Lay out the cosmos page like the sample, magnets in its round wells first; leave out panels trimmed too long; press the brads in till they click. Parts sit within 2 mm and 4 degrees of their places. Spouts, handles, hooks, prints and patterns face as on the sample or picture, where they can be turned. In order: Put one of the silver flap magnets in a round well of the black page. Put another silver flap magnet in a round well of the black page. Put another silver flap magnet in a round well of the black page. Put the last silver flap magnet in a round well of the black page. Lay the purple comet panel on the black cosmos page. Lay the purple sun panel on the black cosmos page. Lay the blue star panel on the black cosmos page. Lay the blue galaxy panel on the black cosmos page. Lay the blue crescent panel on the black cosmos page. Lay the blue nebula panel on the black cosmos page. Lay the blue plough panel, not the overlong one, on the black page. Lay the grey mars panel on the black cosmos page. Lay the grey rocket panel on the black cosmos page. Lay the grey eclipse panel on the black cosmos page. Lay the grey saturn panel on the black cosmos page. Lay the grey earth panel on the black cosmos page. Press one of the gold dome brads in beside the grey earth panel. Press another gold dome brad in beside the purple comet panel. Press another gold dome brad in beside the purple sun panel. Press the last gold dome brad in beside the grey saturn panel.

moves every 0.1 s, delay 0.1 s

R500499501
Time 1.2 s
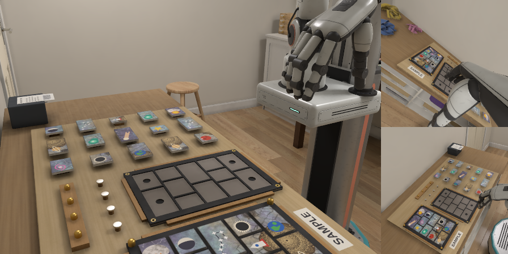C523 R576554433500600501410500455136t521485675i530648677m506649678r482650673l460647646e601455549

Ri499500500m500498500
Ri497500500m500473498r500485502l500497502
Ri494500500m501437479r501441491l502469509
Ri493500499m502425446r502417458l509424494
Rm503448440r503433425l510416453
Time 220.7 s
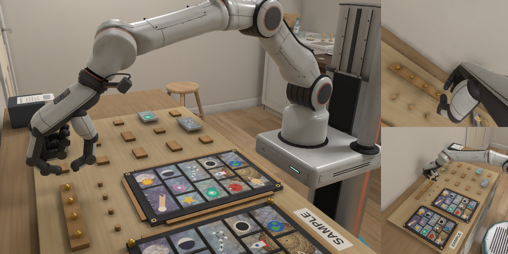C523 R433596415500600501409501458005t525548655i525586657m509562605r486557594l470555585e545523492

R499502500500500500500
hold
hold
R501499501
hold
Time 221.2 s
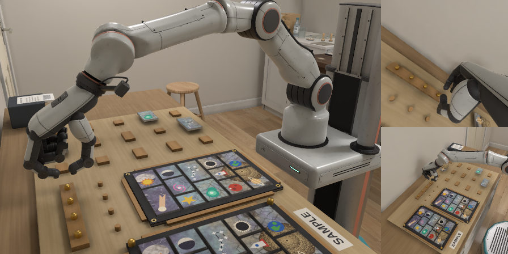C523 R432597414500600501409501458005t525548655i525586657m509562605r486557594l470555585e544524491

hold
hold
hold
R501498502
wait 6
R501508498
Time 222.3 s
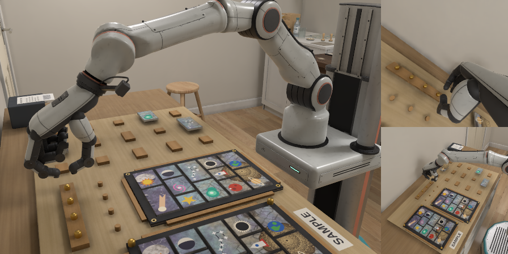C523 R432597414500600501409501458005t525548655i525586657m509562605r486557594l470555585e545524491

R500516496
R501517497
R501510500
R501504501499501500500
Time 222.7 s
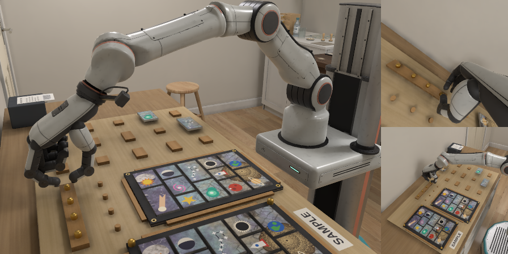C523 R432602413501600501409501458005t525548655i525586657m509562605r486557594l470555585e544525490

R500502501
hold
hold
Rt500503500i500497500
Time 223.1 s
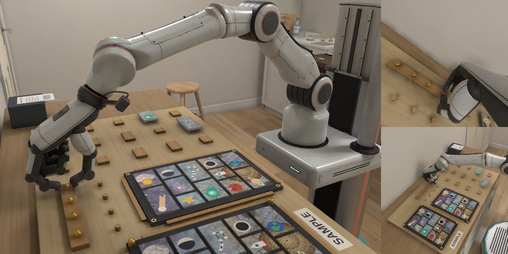C523 R432604413501600500409501459005t525548655i525586657m509562605r486557594l470555585e544525490

Rt500505500i500495500
Ri500495500
Rt500503500i501495500
Rt500503500i501495500
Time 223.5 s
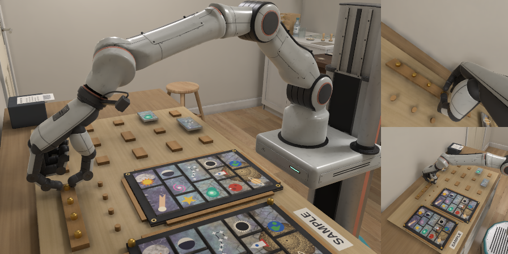C523 R432604413501600500409501459000t525552655i526582657m509562605r486557594l470555585e544525490

Rt500498500i501495500
Rt500500499i500498499
Rt501505497i501495497m500500497r500500497l500501498
Rt501510495i501493495m500499495r500500496l501500496
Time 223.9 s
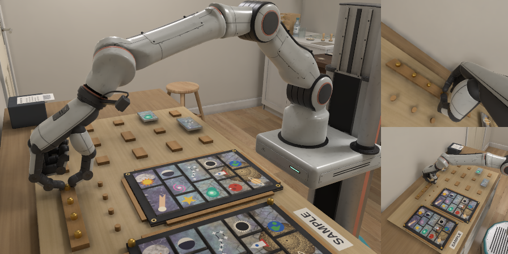C523 R432604413501600500409501459000t524551655i526578657m509562605r486557594l470555585e544525490

Rt501511495i501491495r500500496l501501496
Rt501512495m500500495r500500496l501501496
Rm500500495r500500496l501501496
Rm500500496r500501496
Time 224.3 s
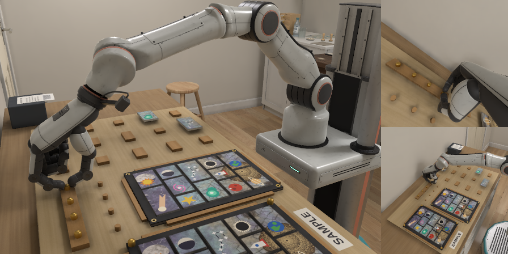C523 R432604413501600500409501459000t524552655i526578657m509561600r486557589l470556580e544525490

Rm500500496r500501496l500501497
Ri502490494m500500496r500501496l500501497
R501498501m500500496r499501496l500501497
R501494501m500501497r499501497l500501497
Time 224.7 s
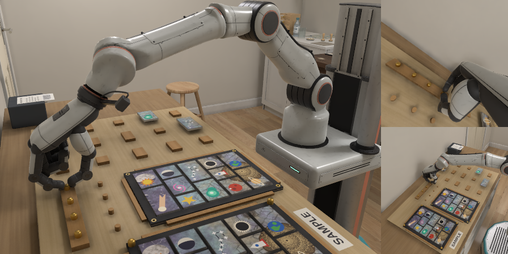C523 R432604413501600500409501459000t524552655i526579657m509561594r486558583l470558575e544525490

R502489502
R508481505m500502498r500502498l500501499
R516476509
R529478515
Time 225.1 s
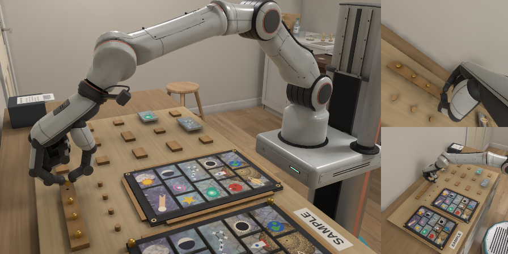C523 R433600414501600500409501459000t524552655i526579657m509563590r486559580l469559573e545523491

R540487521
R544494524
R545497524
R545499524
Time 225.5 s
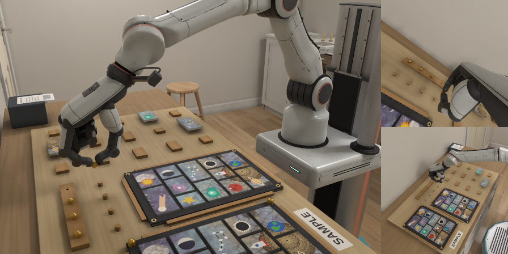C523 R449594421500600499409499459000t524552655i526579657m509564590r486560580l469559572e559510500

R545499524501500499500
R546500524
R546500524
R545500524
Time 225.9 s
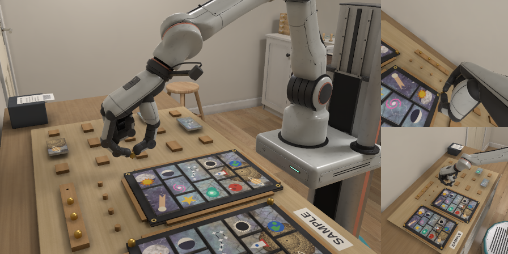C523 R468593431499600499409499459000t524552655i526579657m509564590r486560580l469559572e575500511

R545499524
R546499524
R545499523
R545500524
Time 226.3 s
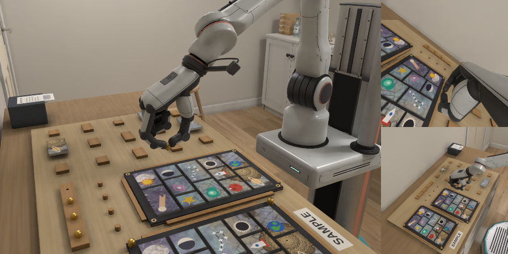C523 R488593441499600499409499459000t524552655i526579657m509564590r486560580l469559572e591496523

R545500524
R545500524
R544501523
R541503521
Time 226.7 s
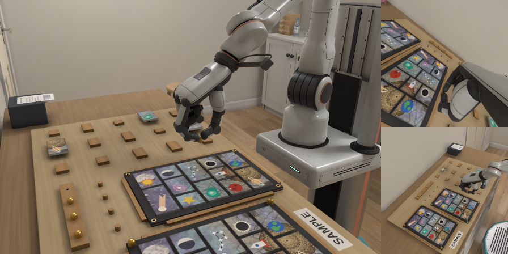C523 R507594451499600499409499459000t524552655i526579657m509564590r486560580l469559572e607496537

R536505518
R529508515
R521510511
R514511507
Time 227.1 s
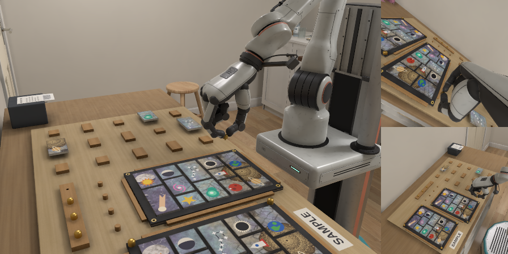C523 R523596459499600500409499459000t524552655i526579657m509564590r486560580l469559572e618500550

R506510503501499499500
R502507501
R500503500
hold
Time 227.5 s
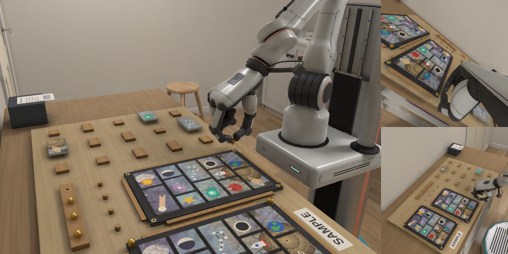C523 R527600461500600501409500458000t524552655i526579657m509564590r486560580l469559572e619501553

R500500501
hold
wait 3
R499500500
hold
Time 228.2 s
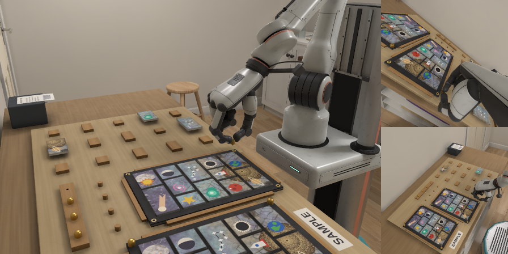C523 R527600461500600501409500458000t524552655i526579657m509564590r486560580l469559572e619501552

hold
hold
hold
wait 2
R502504496
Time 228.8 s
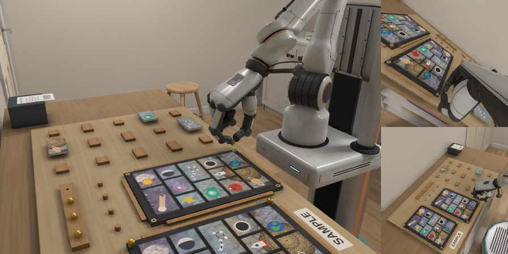C523 R527601461500600501409500458000t524552655i526579657m509564590r486560580l469559572e619501552

R503508493
R503508494
R501505498
R500503500
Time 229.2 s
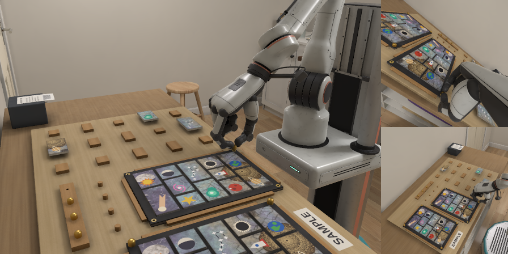C523 R528603459500600501409500458000t524552655i526579657m509564590r486560580l469559572e616500551

R500502501
R500502501
hold
hold
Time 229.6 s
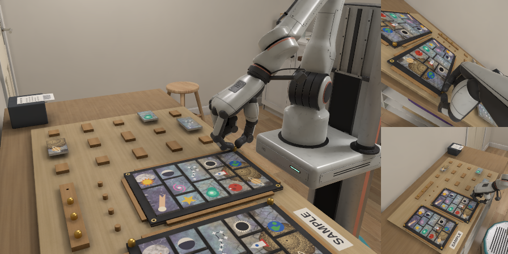C523 R528604459500600501409500458000t524552655i526579657m509564590r486560580l469559572e616500551

hold
R500501500t504519491i504483490m500500501r500500501l501500501
R500503500t505528484i505475483
R500504501t506530482i506473481r499501500
R500505501m500500499
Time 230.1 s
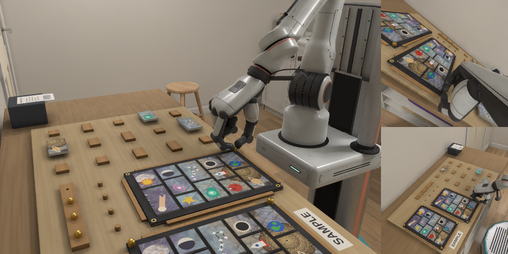C523 R528604459500600500409500458000t524552655i526579657m509563590r486560581l469559573e616499550

R500506501l500500499
Rr500501499
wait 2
R501507501
R501509501
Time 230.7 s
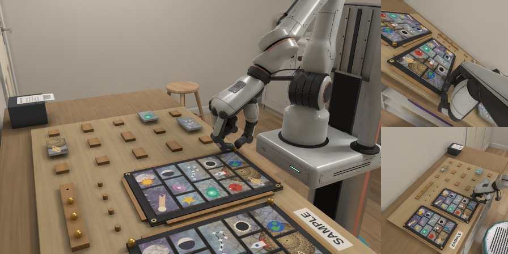C523 R528605459500600500409500458000t524552655i526579657m509563589r486561580l469559572e616499550

R501510501
R501512501501501499500
hold
R501512501501500499500
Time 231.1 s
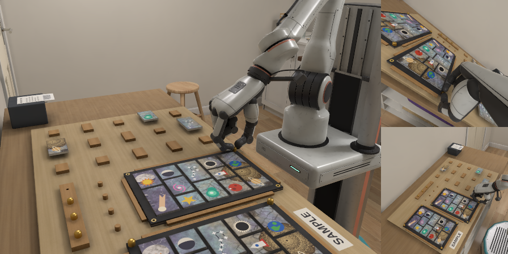C523 R528605459499600500409499459000t524552654i526579657m509563589r486561580l469559572e616499550

hold
hold
R500505500
R500499499t504523488i505478487
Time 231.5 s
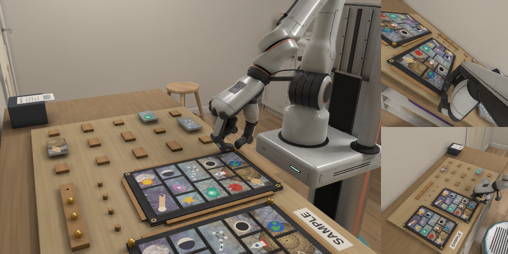C523 R528605459500600499409499459000t524552654i526579657m509563589r486561580l469559572e616499550

R500498499t501508496i501492496
Rt500499499i500500499
Rt500498499i500502499
Rt500497500i500503500
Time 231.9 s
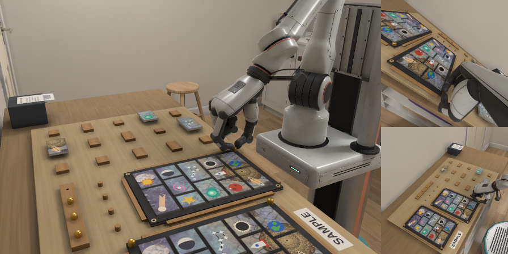C523 R528605459500600501409501459000t523552655i526579657m509563589r486561580l469559572e616500550

Ri500503500
Rt501498500i500504500m500499507r500497504l501498505
Rt501500500m500498510r500498504l500498504
Ri499502500m500498510r500497509l501497508
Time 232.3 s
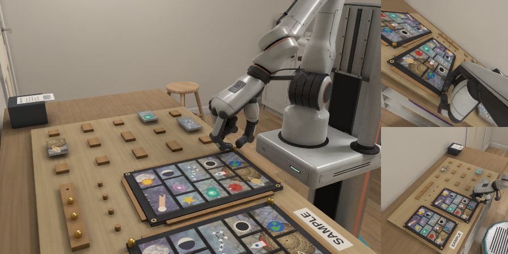C523 R528604459500600501409500459002t524549654i526582656m509563591r486560581l469559574e616499550

Rm499500508r500500506l501499505
Rm500500503r500500505l501500504
Rm500500503r500500503l501500502
Rm500501503r500500503l500500502
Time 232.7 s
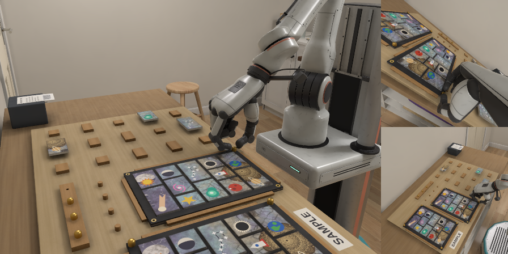C523 R528604459500600501409501459003t524549654i525585657m509561602r486559589l469556581e616499550

Rt500499500r500500502l500500502
Rr500499502l501500502
R500499501
R500495501r500499501l501499501
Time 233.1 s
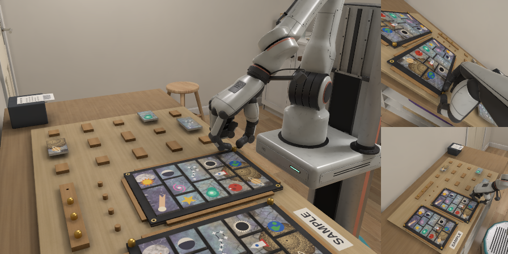C523 R528604459500600501409501459004t524549654i525585657m509562605r486558593l470556584e616499550

R499489500t500499500i500501500
R493481495
R486477489
R474481480
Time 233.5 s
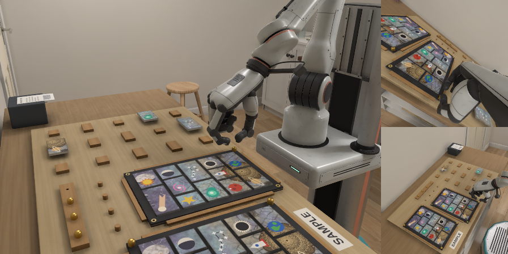C523 R526598457500600500409500459005t524548654i525586657m509562605r486557594l470555585e616500551

R465488472
R460495467
R461498468
R460499468
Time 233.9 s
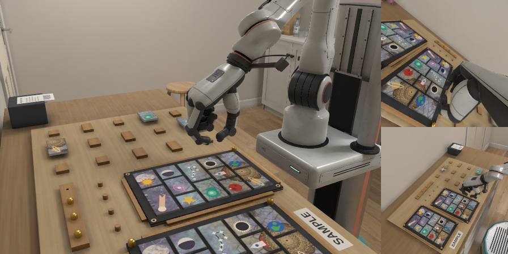C523 R511594445501600501409502459005t524548654i525586657m509562605r486557594l470555585e606496537

R460499468
R460500468
R461500469
R461499468
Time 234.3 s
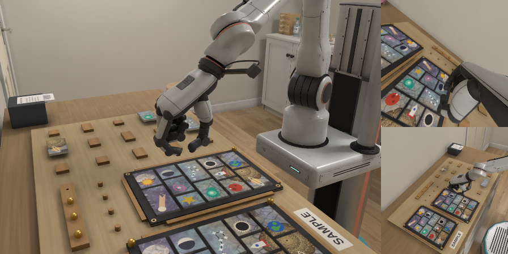C523 R494594431502600502409502459005t524548654i525586657m509562605r486557594l470555585e591496521

R460499468
R461499469
R461499468
R461499469
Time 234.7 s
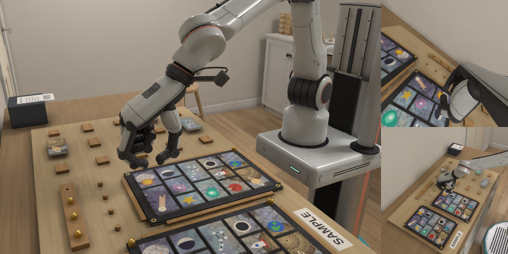C523 R477594417502600502409502458005t524548654i525586657m509562605r486557594l470555585e576501506

R460499469
R460498468
R462498468
R466499471
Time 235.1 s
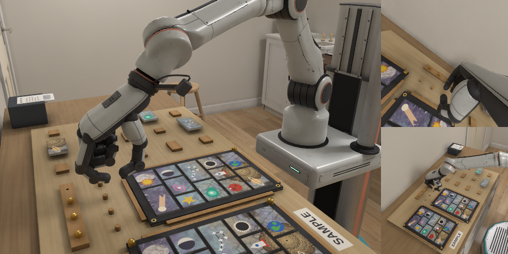C523 R459594403502600502409502459005t524548654i525586657m509562605r486557594l470555585e561512493

R469500475
R474501480
R480502484
R487504489
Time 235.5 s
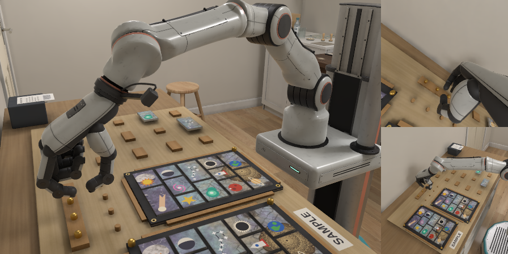C523 R446595392501600502409502459005t524548654i525586657m509562605r486557594l470555585e549526482

R492505494
R496504498
R499502500
hold
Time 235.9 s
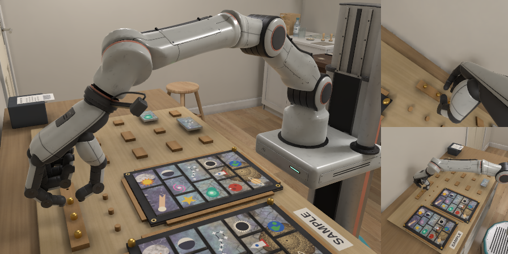C523 R443597389501600501409501459005t524548654i525586657m509562605r486557594l470555585e546533478

hold
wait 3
R501498502
hold
hold
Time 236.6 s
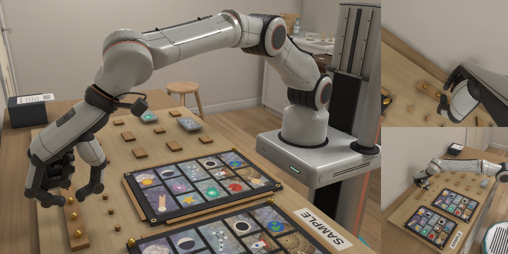C523 R443597389500600501409501459005t524548654i525586657m509562605r486557594l470555585e546532479

hold
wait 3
R501508499
R501517497
R501517497
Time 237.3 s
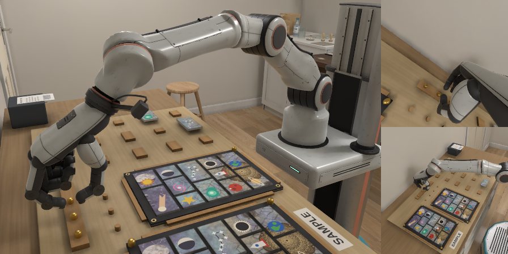C523 R443599389501600501409501459005t524548654i525586657m509562605r486557594l470555585e546533479

R500509499
R500503501
R501502502
hold
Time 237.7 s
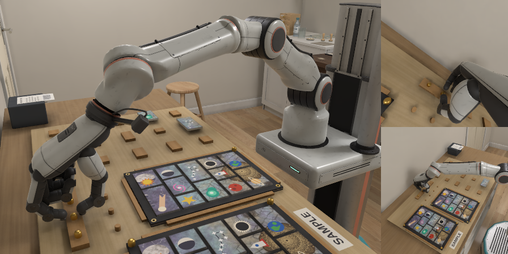C523 R443604388500600501409501459005t524548654i525586657m509562605r486557594l470555585e545534478

hold
R500499501
Rt500505500i500495500
hold
Ri500495500
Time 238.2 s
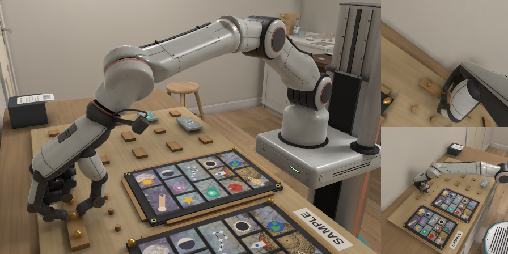C523 R443604388500600501409501459001t524550654i525583657m509562605r486557594l470555585e545534478

Rt500503500i501495500
Rt500503500i501495500
Rt500499500i500499499
Rt501503498i501496497m500500498r500500498l500501498
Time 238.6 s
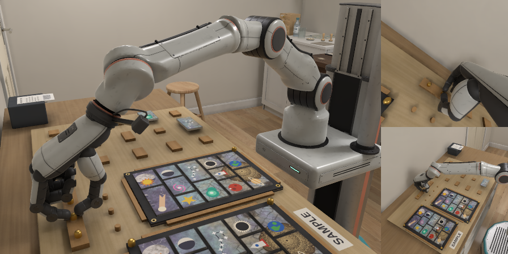C523 R443604388500600501409501459000t524553655i526580658m509562605r486557594l470555585e546534478

Rt501506496i501493496m500499495r500500496l501500496
Ri501494497r500500496l501501496
Rt501508496i501493496m500500495r500500496l501501496
Rt501509496i501492496m500500495r500500496l501501496
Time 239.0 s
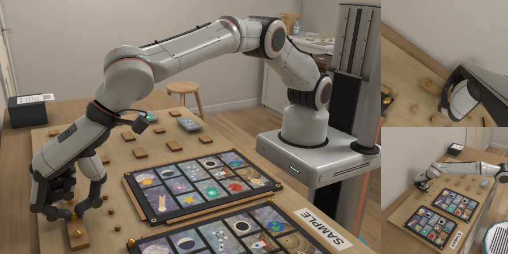C523 R443604388500600501409501459000t524552654i526579656m509561600r486557589l470556581e545534478

Rm500500496r500501496l500501497
Rt502510496i502491496m500500496r500501496l500501497
R501496501t502511495i502490495m500500496r500501496l500501497
R501492501
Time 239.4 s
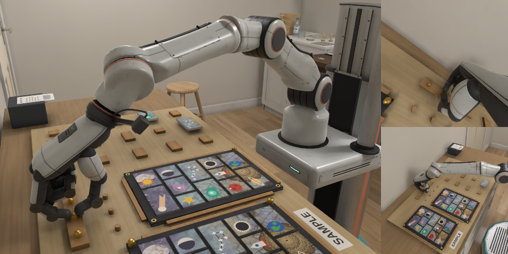C523 R443604388500600501409501459000t525552655i526579657m509562594r486558584l470558576e545534478

R505487501m500501497r499501497l500501497
R512482502
R523482502m500502498r499502498l500501498
R535487502
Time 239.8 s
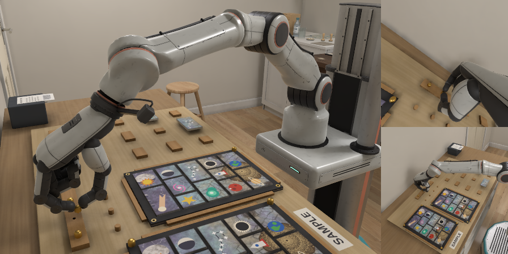C523 R447598388500600500409500459000t525553655i526579657m509563591r486559581l469559573e547531479

R543493503
R545496503500500500500m500500499r500502499
R542499503
R539501503
